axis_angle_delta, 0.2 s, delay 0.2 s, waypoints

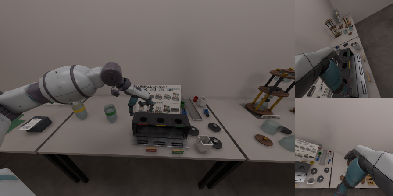R 633 -282 775, 0 0 -100, 100 0 0, 119, tips 21 -14 152, 30 130 154, 6 130 155. L 568 228 314, 1 1 -100, -65 76 0, 59, tips 22 -4 153, 21 -112 155, 9 -54 93. Base. Camera 197 35 683, 76 33 -56, 39 -92 0

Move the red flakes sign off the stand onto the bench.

right position: -0.1 0.0 0.1; rotation: 0.15 -0.97 -0.18 0.2
left position: -1.2 -4.0 -9.6; rotation: -0.02 -0.02 -1.00 11.5; gripper: 5.9; thumb: 0.0 0.0 0.0; index: 0.0 -0.1 0.0; middle: 0.0 0.0 -0.1
